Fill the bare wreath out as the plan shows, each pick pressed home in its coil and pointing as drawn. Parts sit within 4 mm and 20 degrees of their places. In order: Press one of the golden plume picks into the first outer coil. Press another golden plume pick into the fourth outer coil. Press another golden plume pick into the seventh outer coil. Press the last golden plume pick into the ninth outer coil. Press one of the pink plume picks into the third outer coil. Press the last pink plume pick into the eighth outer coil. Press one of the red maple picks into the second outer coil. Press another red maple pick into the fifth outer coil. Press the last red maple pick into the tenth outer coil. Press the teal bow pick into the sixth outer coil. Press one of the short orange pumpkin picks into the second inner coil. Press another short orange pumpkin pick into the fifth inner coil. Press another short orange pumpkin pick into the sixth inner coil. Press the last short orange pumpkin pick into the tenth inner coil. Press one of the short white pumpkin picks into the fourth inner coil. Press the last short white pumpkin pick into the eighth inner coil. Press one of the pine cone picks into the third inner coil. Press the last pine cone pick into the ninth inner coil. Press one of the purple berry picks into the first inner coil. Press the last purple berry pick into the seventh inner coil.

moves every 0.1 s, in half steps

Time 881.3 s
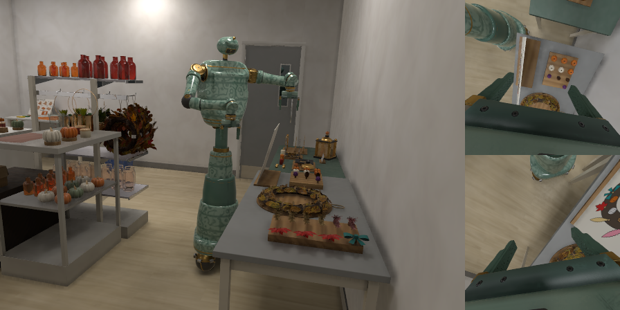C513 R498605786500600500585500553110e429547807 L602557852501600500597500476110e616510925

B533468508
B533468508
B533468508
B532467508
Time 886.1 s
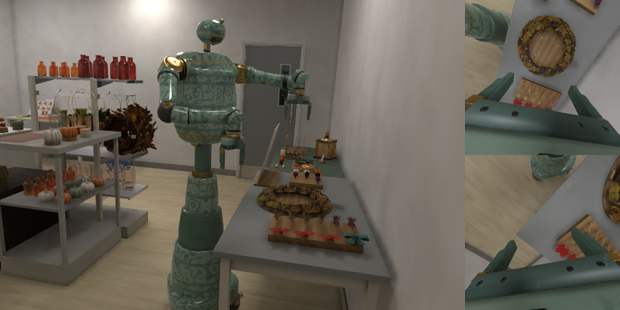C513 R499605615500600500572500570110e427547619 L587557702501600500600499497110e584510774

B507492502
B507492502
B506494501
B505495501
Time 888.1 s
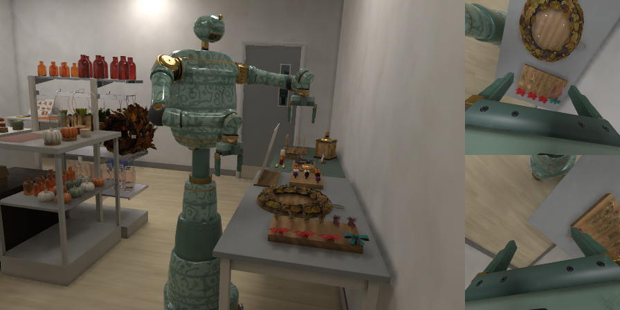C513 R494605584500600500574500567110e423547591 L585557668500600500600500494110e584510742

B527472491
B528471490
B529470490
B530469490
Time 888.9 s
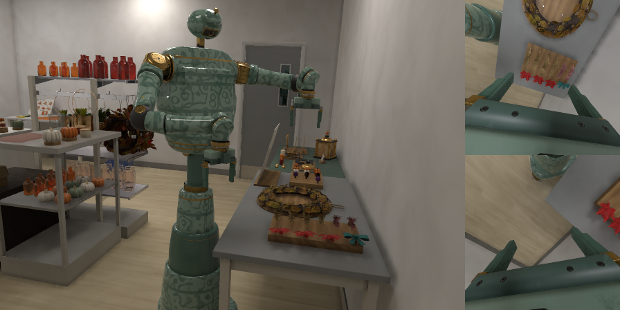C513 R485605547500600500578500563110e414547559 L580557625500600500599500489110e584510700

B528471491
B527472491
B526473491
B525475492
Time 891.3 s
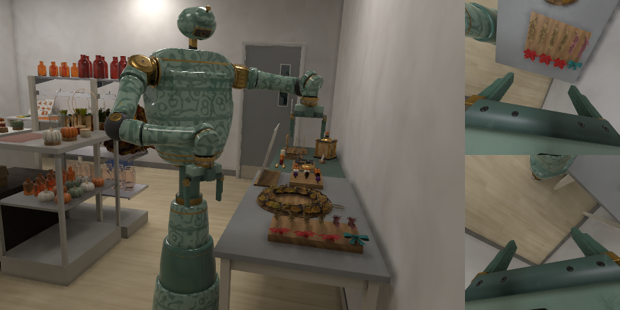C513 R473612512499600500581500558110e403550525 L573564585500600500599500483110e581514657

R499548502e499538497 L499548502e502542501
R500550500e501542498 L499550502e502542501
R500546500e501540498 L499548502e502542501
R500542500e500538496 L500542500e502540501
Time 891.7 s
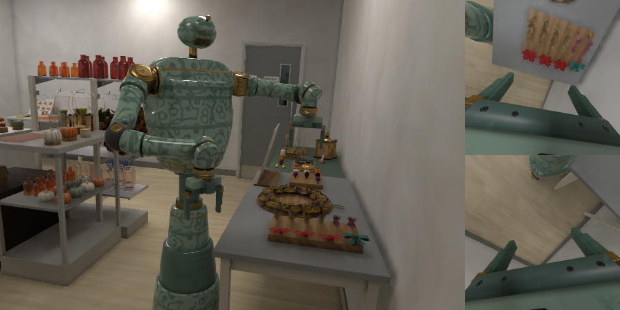C513 R473622512499600500581500558110e403559524 L573574585500600500599500483110e581523657

R498540499e500538496 L500540500e503540499
R499542502e499540497 L500542500e503540499
R499540502e499540497 L499540502e503538499
R500538500e500538496 L499538502e503538499
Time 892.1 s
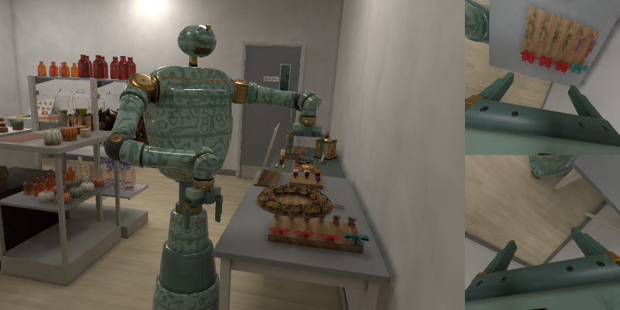C513 R473630512500600500581500558110e403567523 L573583585501600500599499483110e581531657

R500542500e500540496 L499542502e503540499
R499542502e500540496 L500542500e503542499
R497544501e500542496 L500544500e503544499
R498540499e500540496 L500540500e503542499
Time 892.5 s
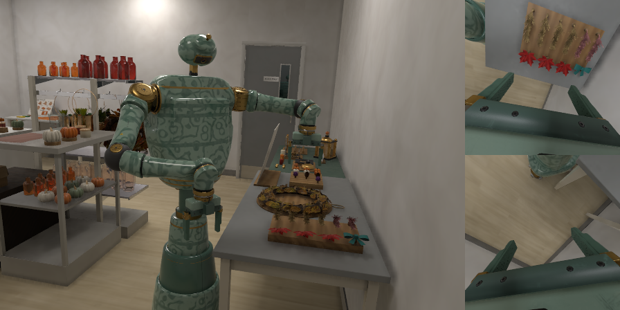C513 R473640512499600500581500558110e402575522 L573592585500600500599500483110e581540657

R500540500e500540496 L499540502e503540499
R500538500e501538494 L500538500e503538499
R500542500e501540494 L498542499e504540497
R499542502e501542494 L498542499e504542497
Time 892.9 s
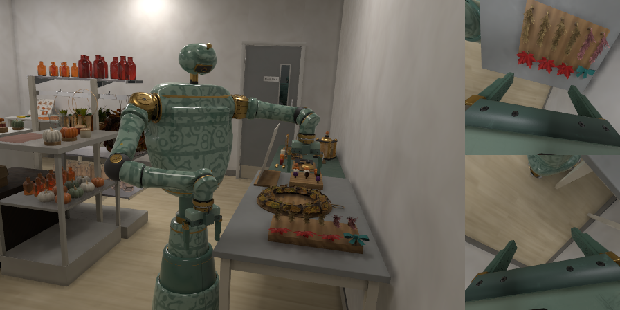C513 R473648512500600500581500558110e402584521 L573601585501600500599500483110e582548657

R499544502e500542496 L499542502e503544499
R499540502e501540494 L499540502e503540499
R500540500e501540494 L499540502e503540499
R500540500e501540494 L500542500e504540497
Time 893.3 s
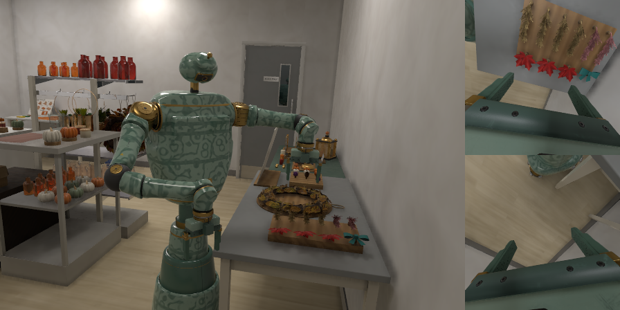C513 R473657512500600500581500559110e402592520 L573609585501600500599500483110e583557657

R500540500e501540494 L500540500e504540497
R500542500e499540493 L500540500e505540498
R497542501e500540491 L499542502e505542498
R497542501e500542491 L499542502e505544498
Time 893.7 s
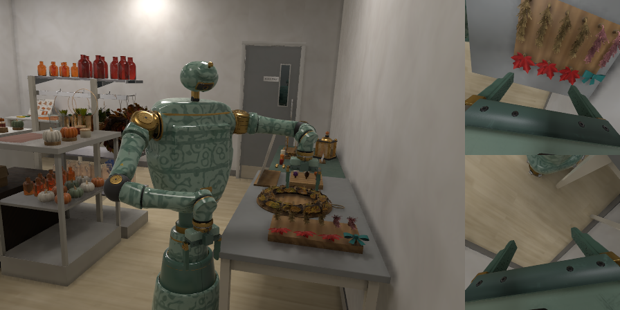C513 R473666512499600500581500558110e402601519 L573618585501600500599499483110e584566656

R500542500e500542491 L499542502e505544498
R502540501e501540489 L500540500e505542498
R500536500e499538488 L500536500e505540498
R500528500e499534488 L499528502e505534498
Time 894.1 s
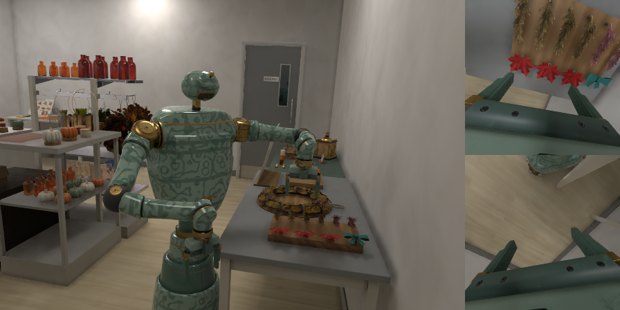C513 R473674512500600500581500558110e402609516 L573626585500600500599500483110e585575656

R499520502e500522491 L499520502e504524500
R499510502e501508494 L499510502
hold
hold
R500500500
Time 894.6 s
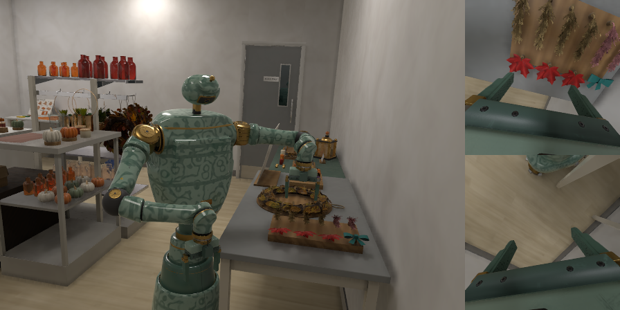C513 R473676512500600500581500558110e402612515 L573628585501600500599499483110e585578656

hold
hold
B499502501
B497506504
B494509507
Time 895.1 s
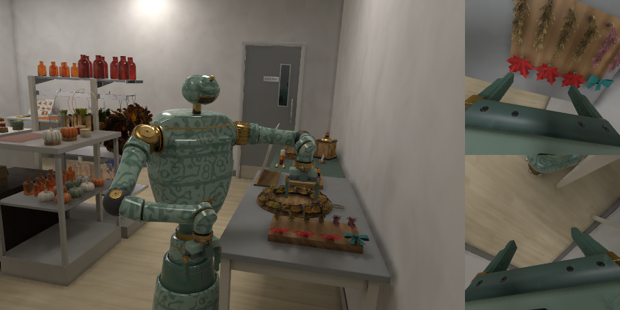C513 R474676512500600500581500559110e403612516 L573628586501600500599499484110e586578658

B495508506
hold
hold
hold
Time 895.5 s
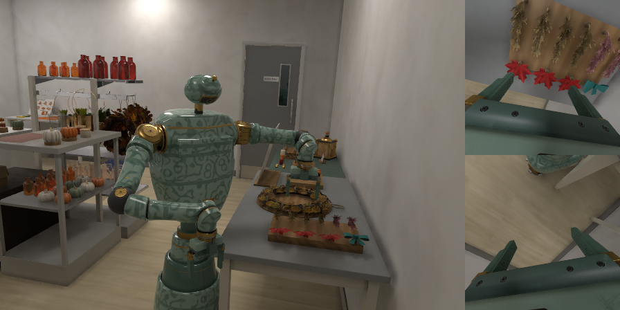C513 R477676515500600500580500560110e405612518 L575628591500600500599500485110e586578662

L520510522496502500500
L545522548490502502500
L569536572485504503500
L581546583480506503500
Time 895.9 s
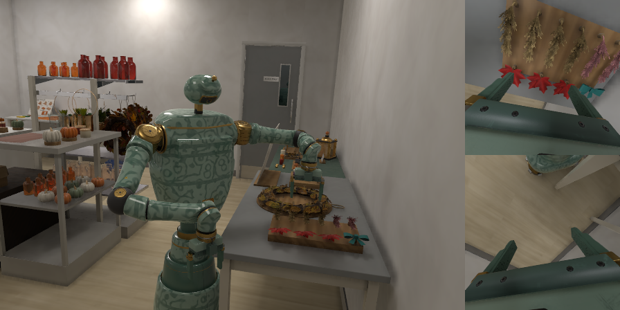C513 R477676515500600500580500560110e405612518 L583633598499600494599500483110e584579674

L588552591480506503500
L590554592480504503460
L586560587480504503460
L577568578481506502460
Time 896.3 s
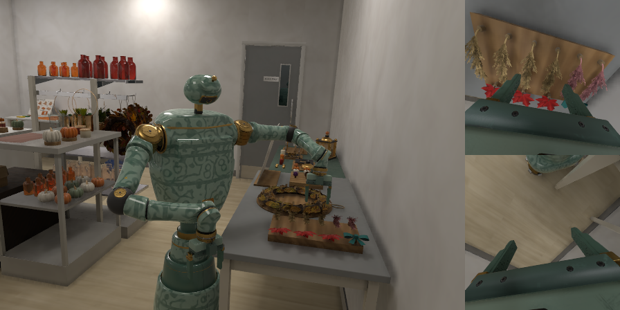C513 R476676515500600500580500560110e405612518 L601645617495598480598500480070e577575693

L553570554488504501460
L526564529494502499500
L507540508
hold
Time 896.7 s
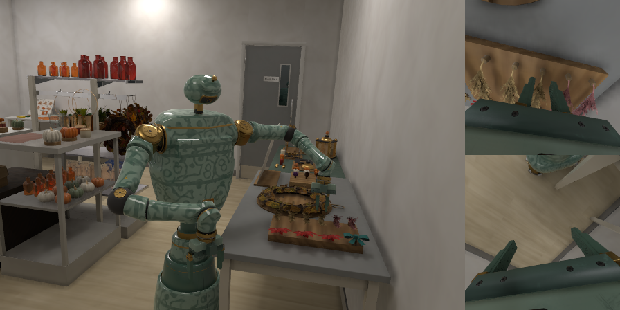C513 R477676515500600500580500560110e405612518 L609657625495596474597499478030e576576695

L498500499
hold
hold
hold
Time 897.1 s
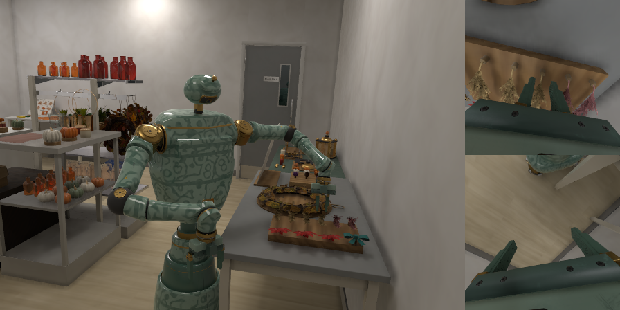C513 R476676515500600500580500560110e405612518 L609657625495596474597499478030e576576695

L496520498
L496540495501500503500
L496548495
L497542496
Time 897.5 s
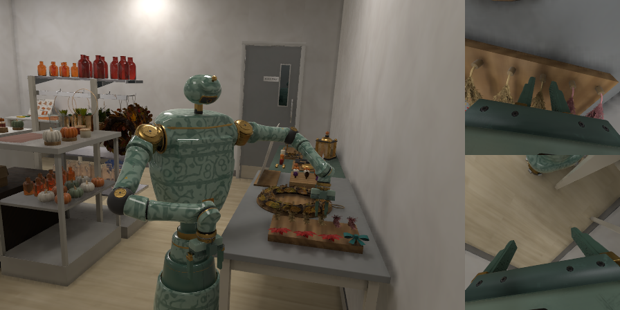C513 R477676515500600500580500560110e405612518 L608665624494596475597501478030e577578693

L497530496
L498520499
L498510499
hold
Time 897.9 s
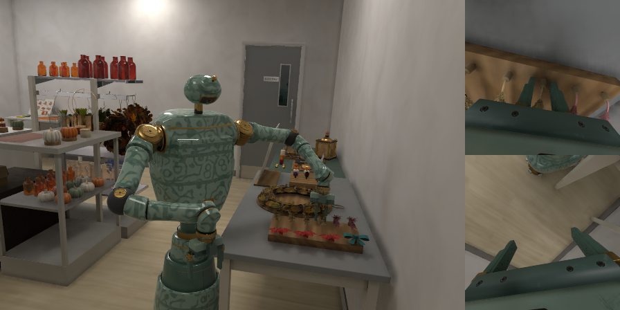C513 R476676515500600500580500560110e405612518 L608669623494596475597500478030e578580691

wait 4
L501498503
hold
hold
hold
L499500502500500500494
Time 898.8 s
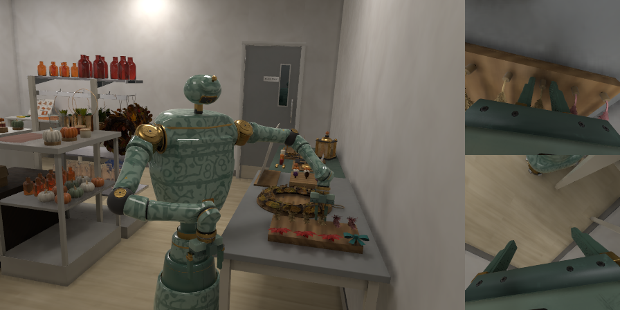C513 R476676515500600500580500560110e405612518 L608669624494597475598500478030e578580691

hold
L500500500500500500494
hold
L500498500500500500494
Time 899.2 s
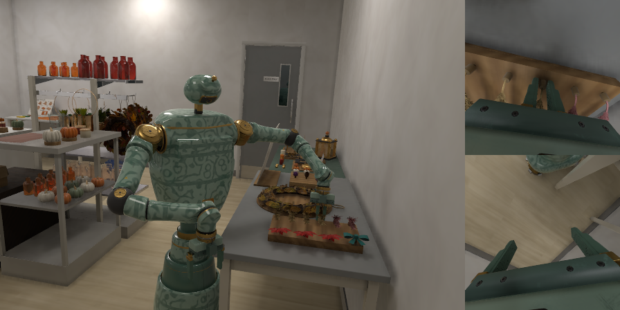C513 R476676515500600500580500560110e405612518 L608669624494597475598500478017e578580691

hold
L499498502500500500497
hold
L500482500500500500496
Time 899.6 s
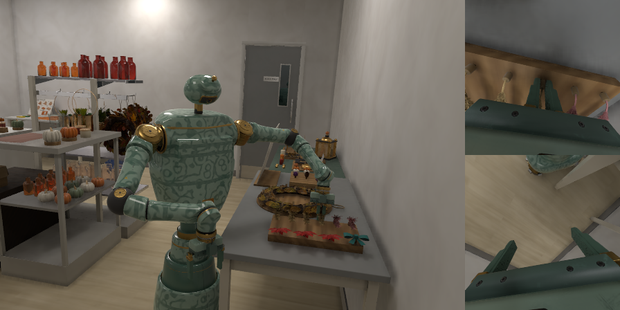C513 R476676515500600500580500560110e405612518 L608668624494597475597501478011e578580691

L500450500
L503414508500498500497
L509386522500494500497
L520396553500486500497
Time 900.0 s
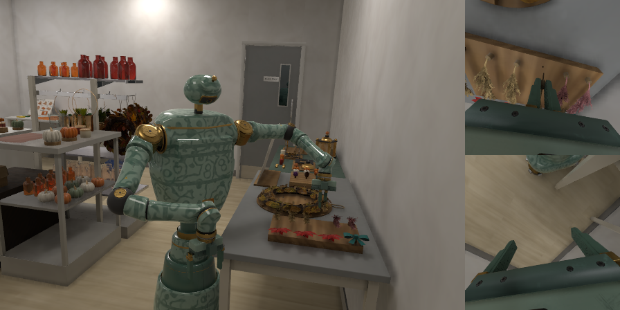C513 R476676515500600500580500560110e405612518 L609650627495597474598500481008e575574697

L533430593500474500497
L544466624499466502500e454460559
L550488634499464502497
L550498634500462500500
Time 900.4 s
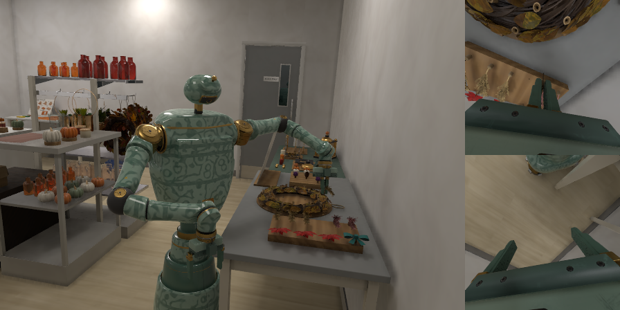C513 R476676515500600500580500560110e405612518 L619643652501596473600501505006e566565708

L549500636503462499500
L548500638503462499500
L549500636500464500504
L549506636500464500500
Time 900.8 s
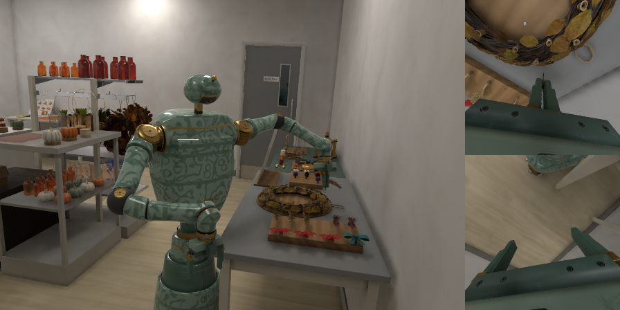C513 R476676515500600500580500560110e405612518 L629643680508596474595501531006e561562713

L549516631501464498500
L538532605503470499500
L523548564503482499500
L510546528503492499500
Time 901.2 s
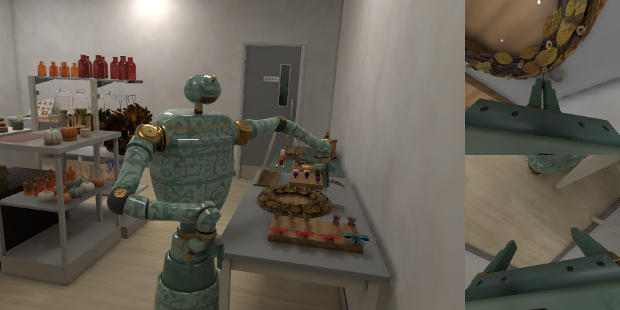C513 R476676515500600500580500560110e405612518 L636651699512596477588501548006e563565711

L503526508
hold
hold
hold
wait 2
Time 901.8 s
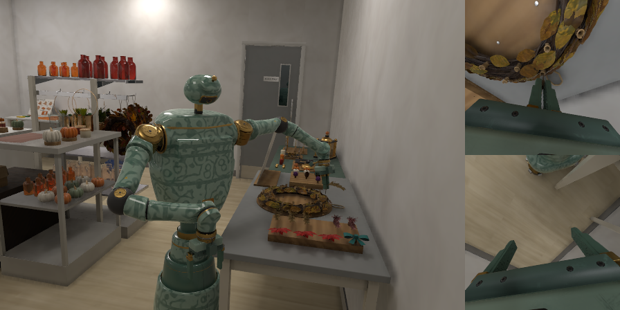C513 R476676515500600500580500560110e405612518 L636653699512597477588500548006e565567710

L498500499
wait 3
L501500498
L504502493
L506502489
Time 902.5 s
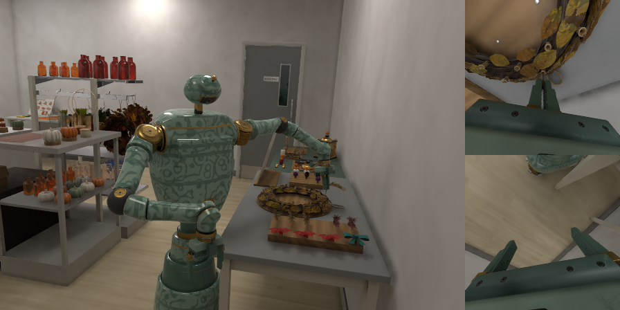C513 R476676515500600500580500560110e405612518 L636654698512597477588500548006e565567710

L506502489
L505504491
L504506493
L502508496
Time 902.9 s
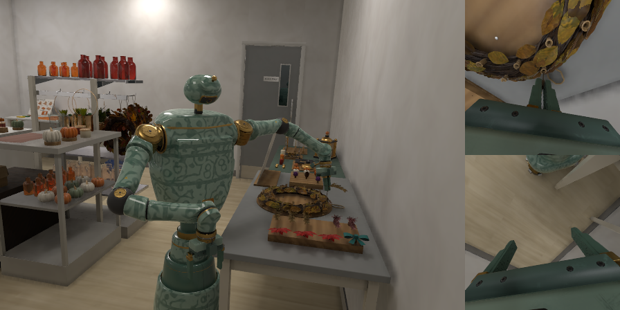C513 R476676515500600500580500560110e405612518 L637655697512597477588500548006e566568709

L500508500
L498510499
L498510499
L500512500
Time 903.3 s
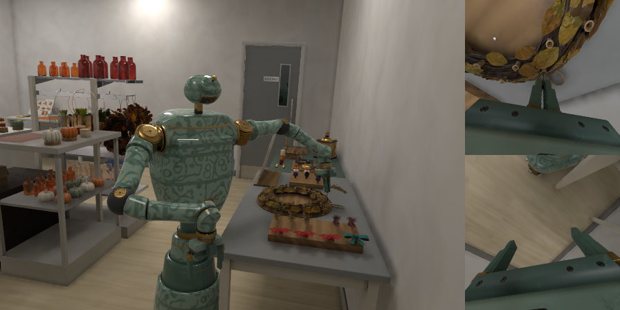C513 R476676515500600500580500560110e405612518 L637657697512597477588500548006e567569708

L499512502
L499512502
L500510500
L500510500
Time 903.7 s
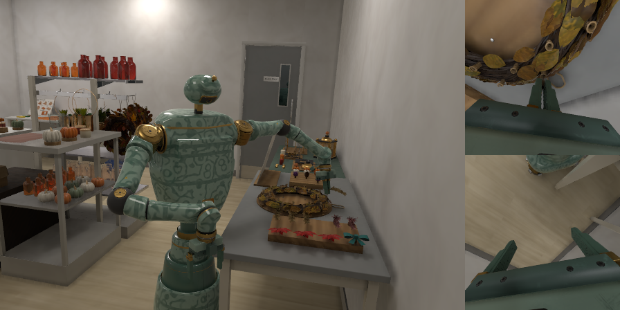C513 R476676515500600500580500560110e405612518 L637659697512597477588500548006e568570707

L500510500
L500512500
L500512500
L500510500
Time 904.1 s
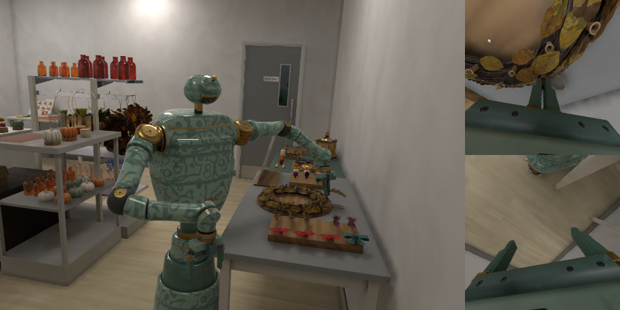C513 R476676515500600500580500560110e405612518 L637662697512597477588500548006e569571706

L499510502
L498514499
L500514500
L500518500
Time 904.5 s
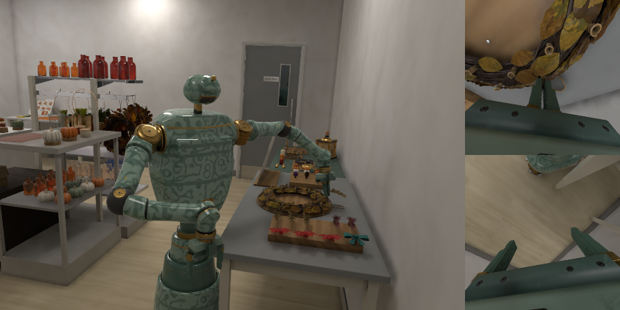C513 R476676515500600500580500560110e405612518 L637663697513596477587500548006e569572705

L498524499
L502502501500500500500
hold
hold
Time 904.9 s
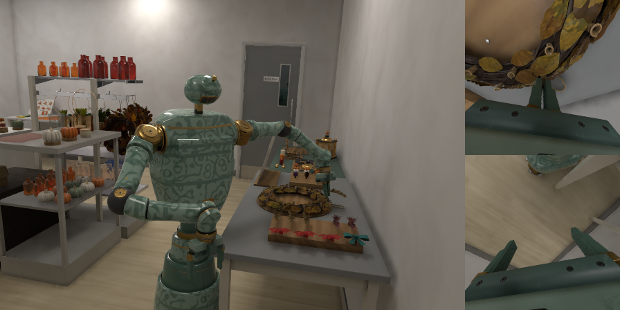C513 R477676515500600500580500560110e405612518 L638663697513596476587500549006e569571706

hold
hold
hold
L497498501501500503500
L497496501
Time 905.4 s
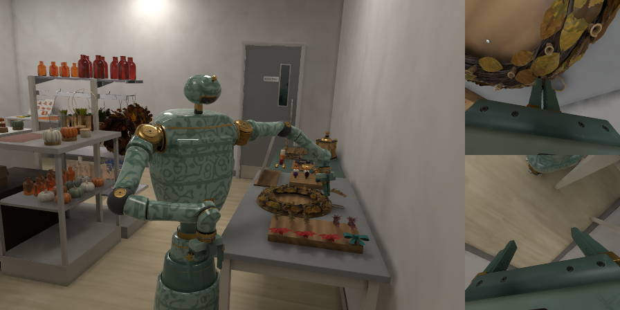C513 R477676515500600500580500560110e405612518 L637663697513596476587501549006e569571706

L497496501502500501500
hold
hold
hold
L500498500502500501520
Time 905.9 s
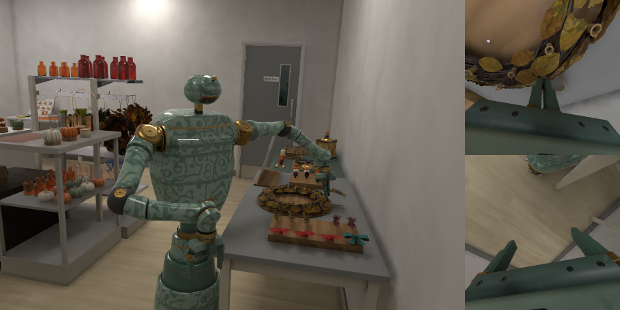C513 R477676515500600500580500560110e405612518 L637662697513596476587500549006e569571706

hold
hold
hold
hold
hold
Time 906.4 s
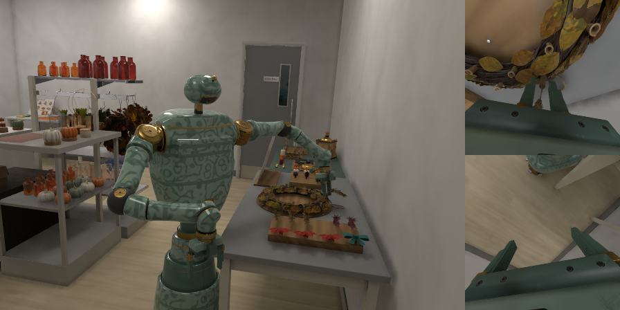C513 R476676515500600500580500560110e405612518 L637662697512597477587500549026e569571706

L495466506
L489434508498502499500
L474414480498506499500
L458414442500512500500
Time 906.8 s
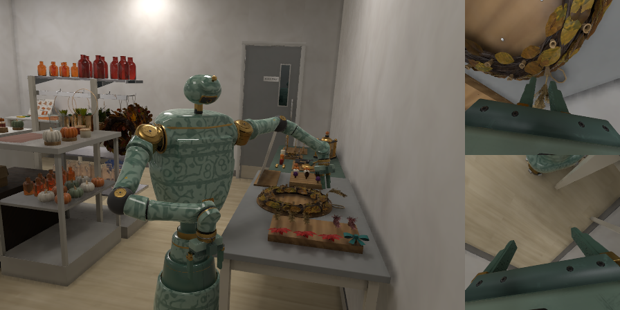C513 R476676515500600500580500560110e405612518 L634649695512596476589500546026e564565711

L442438407500518500500
L430470387499522502504
L423492379499524502500
L422500376499524502500
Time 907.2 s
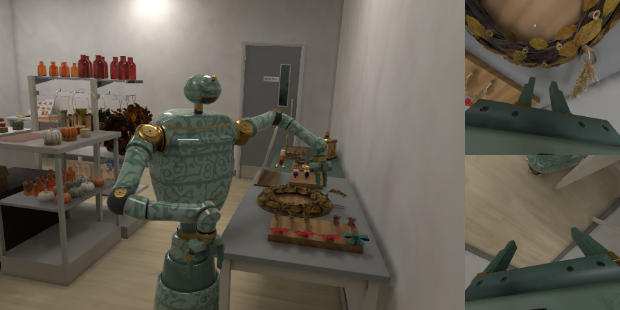C513 R476676515500600500580500560110e405612518 L619643672509597476595499532030e558557715

L420500375497524501500
L419500377497524501500
L421500378497524501500e522512484
L422506381498522504500e533528476
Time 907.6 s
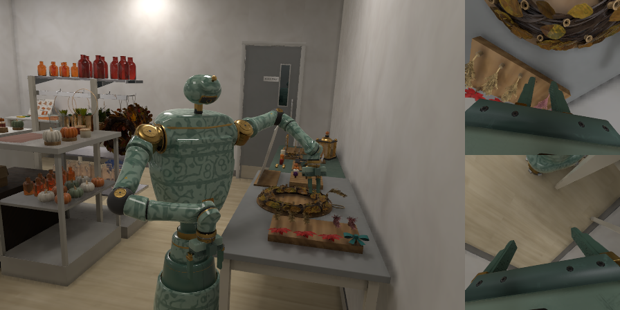C513 R476676515500600500580500560110e405612518 L603643647505597474599499515030e561556712

L428528386499522502500
L436552402499520502500
L457564435497512501500
L479562471497506501500
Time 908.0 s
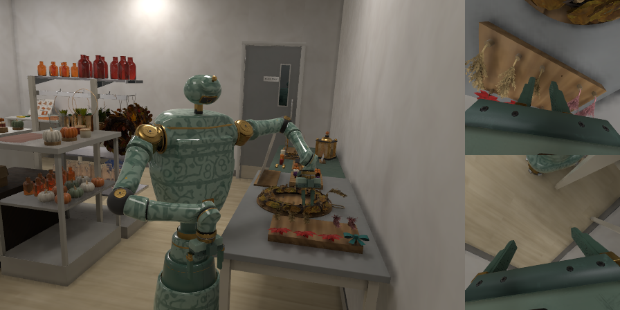C513 R477676515500600500580500560110e405612518 L592654629501596474600500504030e570566704

L492540494
hold
hold
hold
L500500500
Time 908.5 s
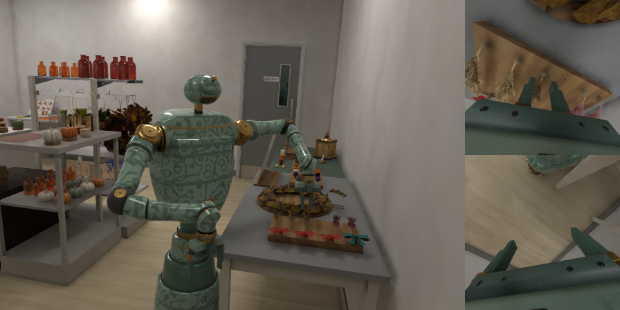C513 R476676515500600500580500560110e405612517 L592657629500596473600500504030e571568703

L500504500
L501520498
L501538494501500498500
L501546494
